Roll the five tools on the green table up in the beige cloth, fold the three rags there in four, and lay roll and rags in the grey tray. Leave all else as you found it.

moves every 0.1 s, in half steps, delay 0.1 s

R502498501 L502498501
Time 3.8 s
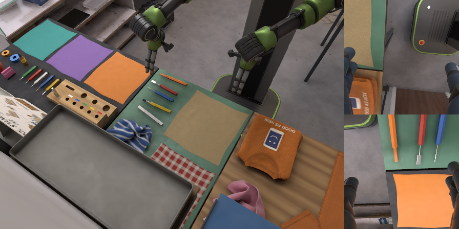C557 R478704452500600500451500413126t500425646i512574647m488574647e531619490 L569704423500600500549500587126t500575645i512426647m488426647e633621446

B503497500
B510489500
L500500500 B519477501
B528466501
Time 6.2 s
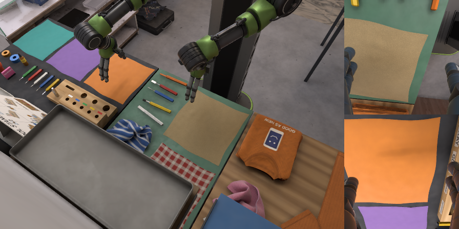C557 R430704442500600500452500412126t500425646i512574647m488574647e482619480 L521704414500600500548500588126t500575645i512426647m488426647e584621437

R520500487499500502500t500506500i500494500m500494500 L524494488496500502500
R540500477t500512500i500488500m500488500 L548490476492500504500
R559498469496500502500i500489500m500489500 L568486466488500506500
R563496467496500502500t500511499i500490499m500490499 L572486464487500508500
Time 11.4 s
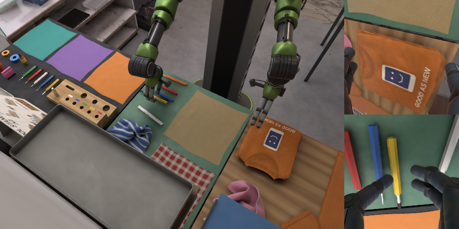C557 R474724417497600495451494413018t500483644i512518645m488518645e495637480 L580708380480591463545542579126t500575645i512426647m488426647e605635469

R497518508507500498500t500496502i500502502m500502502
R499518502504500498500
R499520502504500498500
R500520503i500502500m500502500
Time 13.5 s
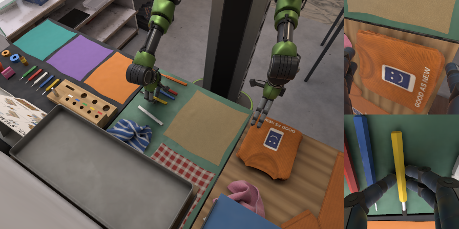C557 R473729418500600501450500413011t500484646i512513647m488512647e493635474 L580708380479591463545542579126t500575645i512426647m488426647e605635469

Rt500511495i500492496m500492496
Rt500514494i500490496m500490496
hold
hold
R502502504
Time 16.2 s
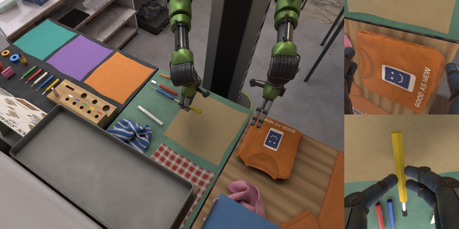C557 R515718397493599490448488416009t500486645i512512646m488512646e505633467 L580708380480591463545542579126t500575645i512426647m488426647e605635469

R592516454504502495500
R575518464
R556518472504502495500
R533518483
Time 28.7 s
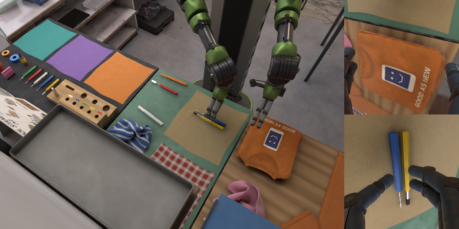C557 R537722392479591464450458424020t500481646i512518646m488518646e511635475 L580708380479591463545542579126t500575645i512426647m488426647e605635469

R471478528509500494500
R453482539513500492500
R438486548516500492500
R422488559516500492500
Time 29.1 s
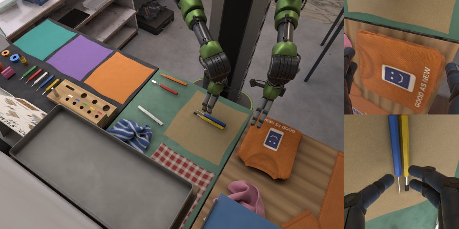C557 R532719396483593469449464422020t500481646i512518646m488518646e508636478 L580708380479591463545542579126t500575645i512426647m488426647e605635469

R416490564515500494500
R414492568513500492500
R416494567515500494500
R420498562513500492500
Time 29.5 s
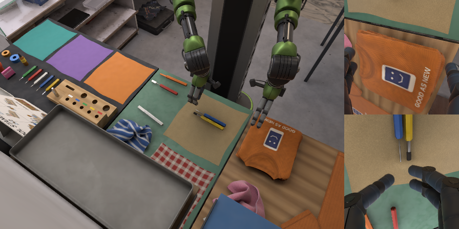C557 R516717409488597478448475419020t500481646i512518646m488518646e503638490 L580708380479591463545542579126t500575645i512426647m488426647e605635469

R424502560512502494500
R427506560512502494500
R428510561512504494500
R427514563512502494500
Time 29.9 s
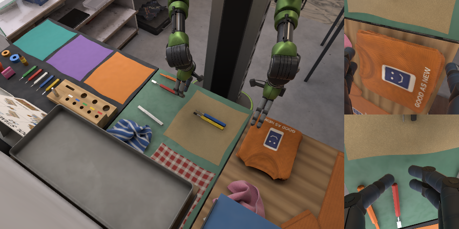C557 R503718419493599485446484418020t500481646i512518646m488518646e502638496 L580708380479591463545542579126t500575645i512426647m488426647e605635469

R427518563511502496500
R427522563511502496500
R431522561511502496500
R453516542510502497500
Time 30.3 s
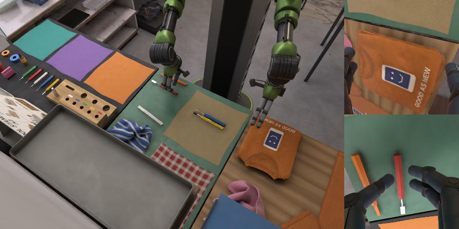C557 R490722430496600492444491417020t500481646i512518646m488518646e502638500 L580708380479591463545542579126t500575645i512426647m488426647e605635469

hold
R495502506
hold
hold
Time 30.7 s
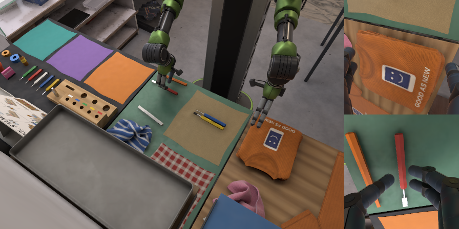C557 R487723433497600494444494417020t500481646i512518646m488518646e502638500 L580708380480591463545542579126t500575645i512426647m488426647e605635469

R498510499505500496500
R497522498510502493500
R497528498510502493500
R498526499
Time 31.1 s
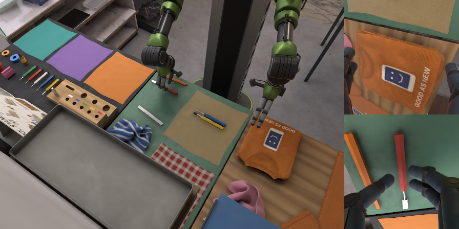C557 R487726433500600499443499418020t500481646i512518646m488518646e501638495 L580708380480591463545542579126t500575645i512426647m488426647e605635469

R500522500503500500500
R502518501
R502512501
hold
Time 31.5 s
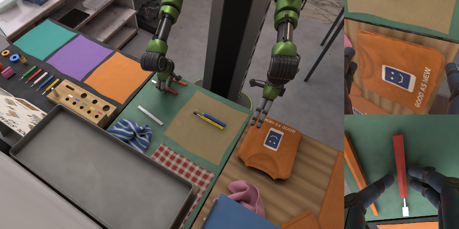C557 R487729432500600500443500418020t500481646i512518646m488518646e500638493 L580708380480591463545542579126t500575645i512426647m488426647e605635469

hold
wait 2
Rt500504500i500497500m500496500
Rt500505500i500496500m500495500
Rt500505500
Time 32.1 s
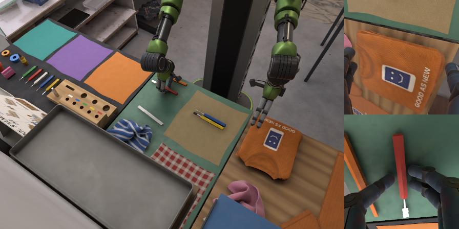C557 R487730432500600500443500418018t500482646i512517646m488517646e500638493 L580708380480591463545542579126t500575645i512426647m488426647e605635469

Rt500505500i500496500m500495500
Rt500505500i500496500m500495500
Rt500501500m500499500
Rt500504498i500499499m500497498
Rt500509496i500495498m500494497
Rt500513494i500492497m500490496
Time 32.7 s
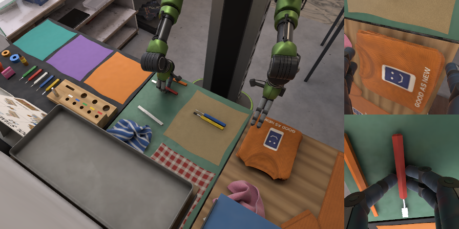C557 R487730432500600500443500418010t500486645i512514646m488513646e500638493 L580708380480591463545542579126t500575645i512426647m488426647e605635469

Rt500513494i500491496m500490496
Rt500512495
hold
Rm500489496
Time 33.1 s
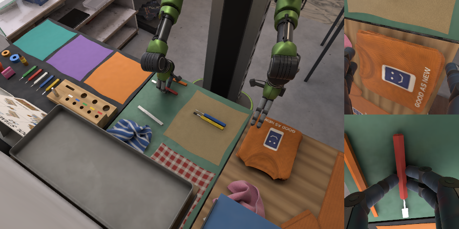C557 R487730432500600500443500418009t500488645i512513646m488513646e500638493 L580708380480591463545542579126t500575645i512426647m488426647e605635469

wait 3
R500486503493498502500
R503472502487498508500
R506464502483496510500
R510464500482496511500
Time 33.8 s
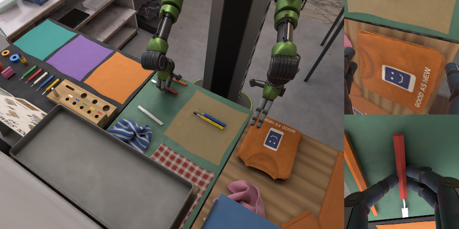C557 R487727432497600496444495417009t500488645i512513646m488513646e502638498 L580708380480591463545542579126t500575645i512426647m488426647e605635469

R520468493483496510500
R530470483484498508500
R550472467487500508500
R565474454487500508500
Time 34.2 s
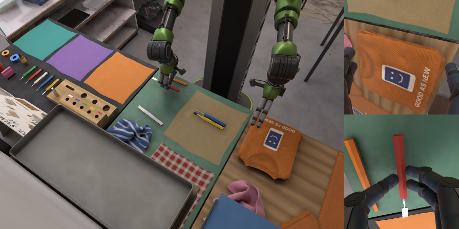C557 R490721430492599486446484417009t500488645i512513646m488513646e503638504 L580708380480591463545542579126t500575645i512426647m488426647e605635469

R581476443487500508500
R588480436488500506500
R591484436488500506500
R590490435486500505500
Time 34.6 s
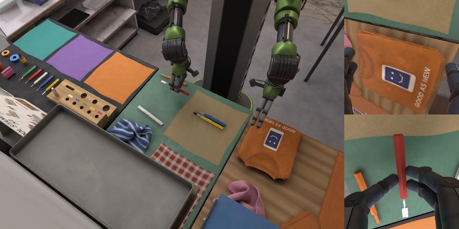C557 R502718422487597479447476419009t500488645i512513646m488513646e502638502 L580708380480591463545542579126t500575645i512426647m488426647e605635469

R587496438486500505500
R587502438489500504500
R587506438489500504500
R588510436490500503500
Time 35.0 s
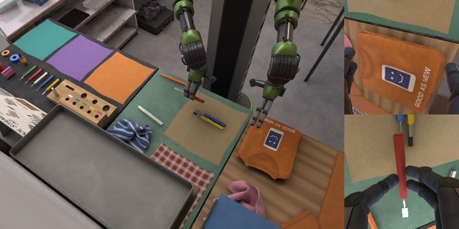C557 R519717409483595472448467421008t500488645i512513646m488513646e503638491 L580708380480591463545542579126t500575645i512426647m488426647e605635469

R586514440490500503500
R581516443490498503500
R567518455489498504500
R550518467490500503500
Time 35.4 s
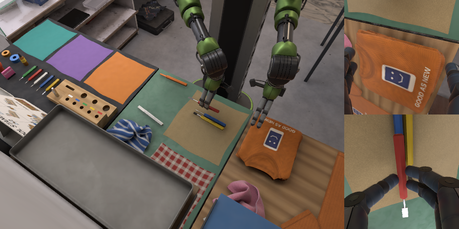C557 R534720398480592467449461423008t500488645i512513646m488513646e509636480 L580708380480591463545542579126t500575645i512426647m488426647e605635469

R530518483493500502500
R516518492
R508518496
R506520499
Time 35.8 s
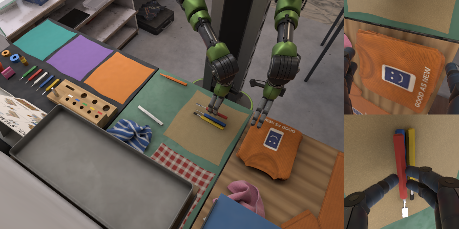C557 R539723394479591463450458424008t500488645i512513646m488513646e511635476 L580708380479591463545542579126t500575645i512426647m488426647e605635469

R504520501t500510496i500490496
R502520501
R502512501
hold
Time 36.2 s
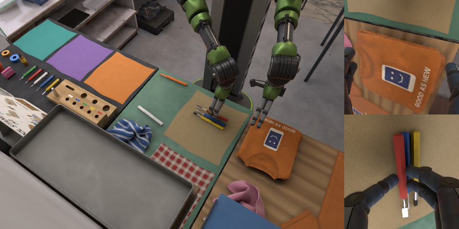C557 R540727394479591463450458424009t500487645i512513646m488513646e512635474 L580708380479591463545542579126t500575645i512426647m488426647e605635469

hold
hold
Rt500505498i500495498m500495498
Rt500501500i500499500m500499500
R499500502t500499500i500502500m500502500
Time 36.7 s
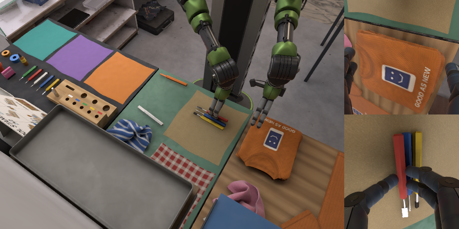C557 R540727393479591463450458424010t500487645i512513646m488513646e512635474 L580708380479591463545542579126t500575645i512426647m488426647e605635469

Rt500498500i500503500m500503500
Rt500496500i500504500m500504500
Rt500494500i500505500m500505500
Ri500503500
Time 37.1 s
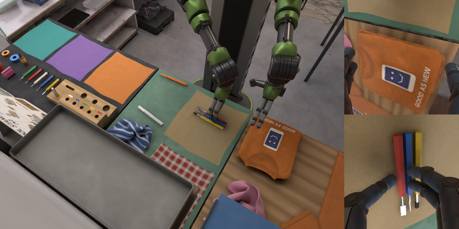C557 R540727393479591463450458424018t500483645i512517646m488517647e512635474 L580708380479591463545542579126t500575645i512426647m488426647e605635469

Ri500502500
Rt500498500
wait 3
R499484504
R497470508
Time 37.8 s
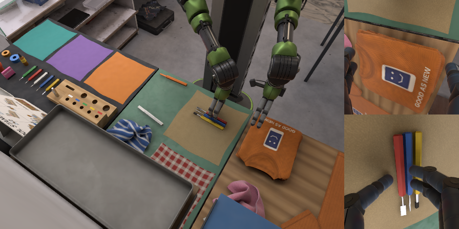C557 R540727393479591463450458424024t500479645i512519646m488520647e512635474 L580708380479591463545542579126t500575645i512426647m488426647e605635469

R496462512
R492464517
R483472525504500498500
R475478533509500494500
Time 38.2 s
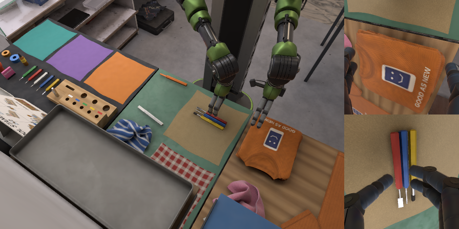C557 R539721395479591463450458424024t500479645i512519646m488520647e510636479 L580708380479591463545542579126t500575645i512426647m488426647e605635469

R458482549513500492500
R447484560516500492500
R433488575516500492500
R428490581516500492500
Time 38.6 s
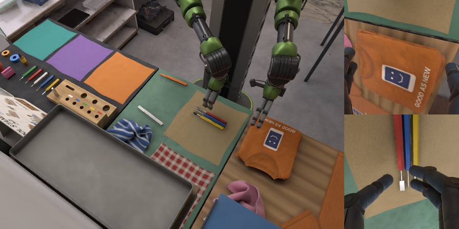C557 R532718404484594471448466421024t500479645i512519646m488520647e505638487 L580708380479591463545542579126t500575645i512426647m488426647e605635469

R426492584516500492500
R427494583515498494500
R432498579515498494500
R435502576512496494500
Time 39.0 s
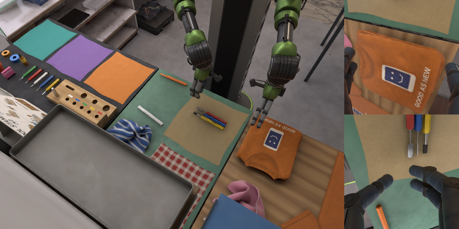C557 R519717418489597479447476418024t500479645i512519646m488520647e502638499 L580708380479591463545542579126t500575645i512426647m488426647e605635469

R436506574512496494500
R436510574511496496500
R438516576512496497500
R438518576512496497500
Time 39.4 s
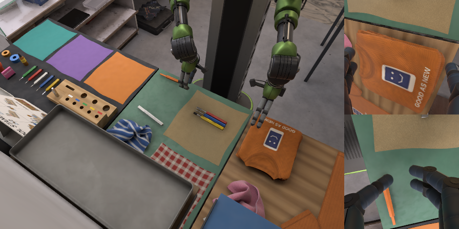C557 R508718431493599486449484416024t500479645i512519646m488520647e502638508 L580708380479591463545542579126t500575645i512426647m488426647e605635469

R436522577512496497500
R440522572511496496500
R459516551508498496500
R479510527
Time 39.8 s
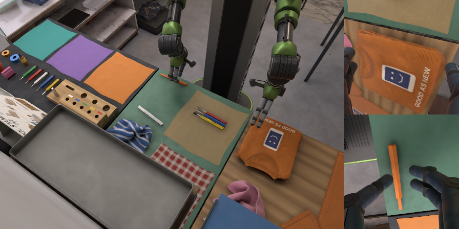C557 R497722444497600493451492413024t500479645i512519646m488520647e505637513 L580708380479591463545542579126t500575645i512426647m488426647e605635469

hold
R499500502
hold
R500500500502500501500
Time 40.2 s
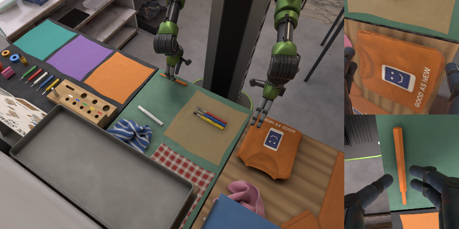C557 R496723446497600494451493413024t500479645i512519646m488520647e505637513 L580708380480591463545542579126t500575645i512426647m488426647e605635469

R501512498507500498500
R501522496512500494500
R501528496512500494500
R501526498
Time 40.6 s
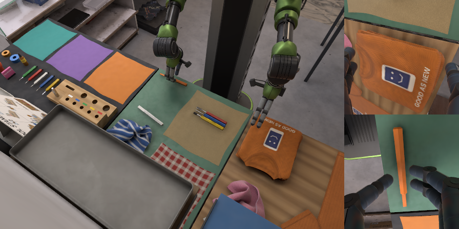C557 R496726445499600499450499413024t500479645i512519646m488520647e504638509 L580708380480591463545542579126t500575645i512426647m488426647e605635469

R502522501
R502518501
hold
R500506503
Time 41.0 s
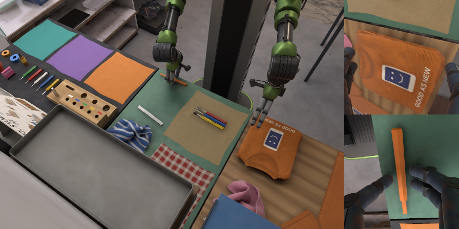C557 R496729445500600500450500413024t500479645i512519646m488520647e504638507 L580708380480591463545542579126t500575645i512426647m488426647e605635469

hold
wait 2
Rt500504500i500496500m500495500
hold
Rt500504500
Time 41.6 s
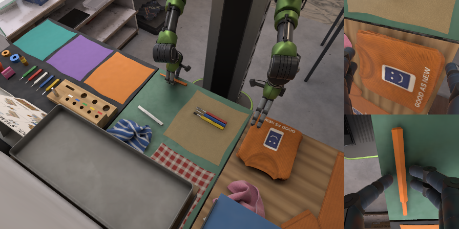C557 R496730445500600500451500413020t500480645i512518646m488518647e504638507 L580708380480591463545542579126t500575645i512426647m488426647e605635469

Rt500504500i500496500m500495500
R500500500t500504500i500496500m500495500
Rt500504500m500495500
Rt500499500i500496500m500498500
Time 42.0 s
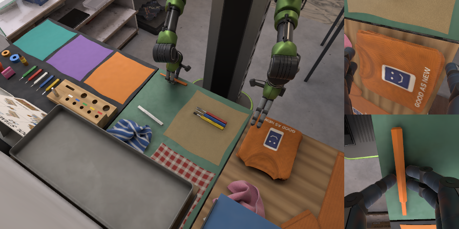C557 R496730445500600500451500413012t500484645i512514646m488513647e504638506 L580708380480591463545542579126t500575645i512426647m488426647e605635469

Rt500502499i500499500m500498499
Rt500507497i500496498m500495498
Rt500513495i500493497m500491496
Rt500513494i500492496m500491496
Rt500512495m500490496
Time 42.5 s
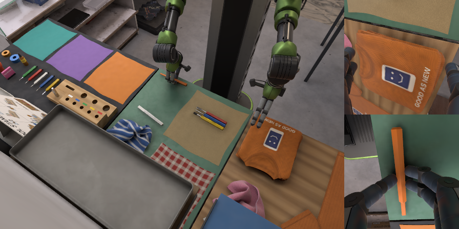C557 R496730445500600500450500413009t500486645i512513646m488512646e504638506 L580708380480591463545542579126t500575645i512426647m488426647e605635469

Ri500491496
Ri500491497
hold
hold
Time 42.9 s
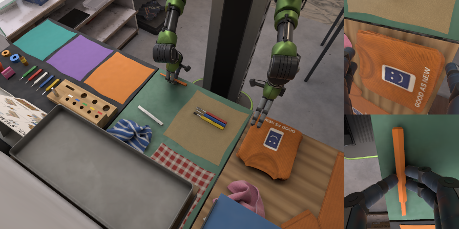C557 R496730445500600500450500413009t500487644i512513646m488512646e504638506 L580708380480591463545542579126t500575645i512426647m488426647e605635469

R502486501493504502500
R504472501489508504500
R506464502485510506500
R508464499484510508500
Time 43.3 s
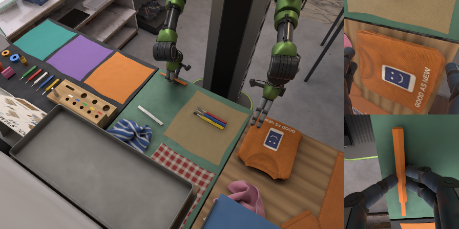C557 R496727445498600497448496415009t500487644i512513646m488512646e505638511 L580708380480591463545542579126t500575645i512426647m488426647e605635469

R516468489487508508500
R523470473491504506500
R536472449492502504500
R549474429493500502500
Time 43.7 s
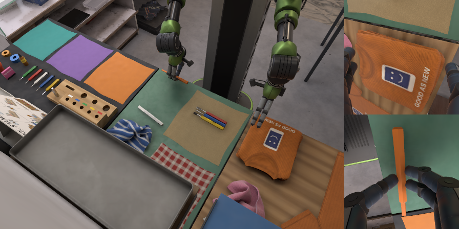C557 R499721442494599489445488417009t500487644i512513646m488512646e504637514 L580708380480591463545542579126t500575645i512426647m488426647e605635469

R559476412493500502500
R564480403495500504500
R565484401493500502500
R565488404
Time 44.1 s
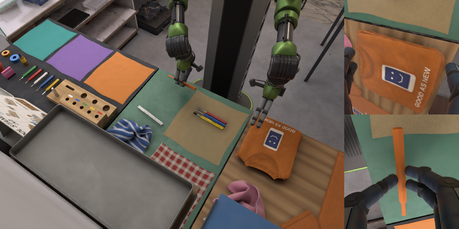C557 R509718427491599486445483418009t500487644i512513646m488512646e502638502 L580708380480591463545542579126t500575645i512426647m488426647e605635469

R563494407498500499500
R561498406502500497500
R562504402506500495500t500510496i500490496
R563506400508500493500
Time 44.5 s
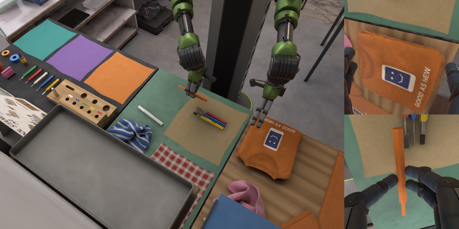C557 R520717410491599486445483418009t500487644i512513646m488512646e504637484 L580708380480591463545542579126t500575645i512426647m488426647e605635469

R561508403509500494500
R556510412509500494500
R545512431509500494500
R535512451506500495500
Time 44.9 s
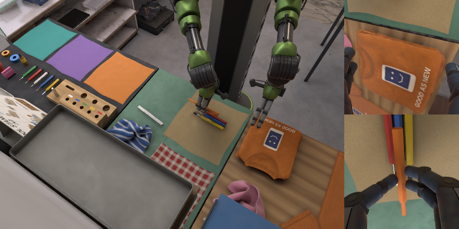C557 R529719395494599491445489417009t500487644i512512646m488512646e508633466 L580708380480591463545542579126t500575645i512426647m488426647e605635469

R523512473504500495500
R514514488
R507516498
R506518499
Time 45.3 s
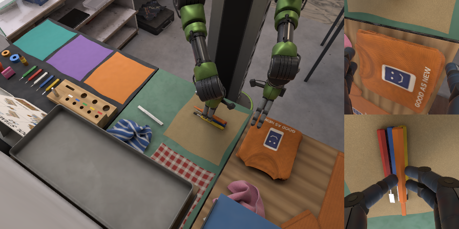C557 R534721388496600494444493417009t500487644i512512646m488512646e511627454 L580708380479591463545542579126t500575645i512426647m488426647e605635469

R503520500
R503520500
R500514500
hold
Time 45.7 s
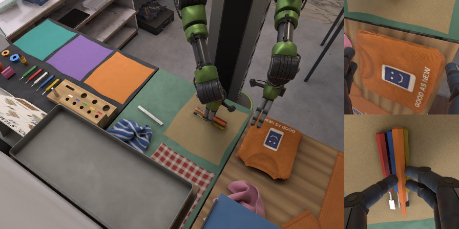C557 R535725388496600494444493417009t500487644i512512646m488512646e512624449 L580708380479591463545542579126t500575645i512426647m488426647e605635469

hold
R500500503
hold
hold
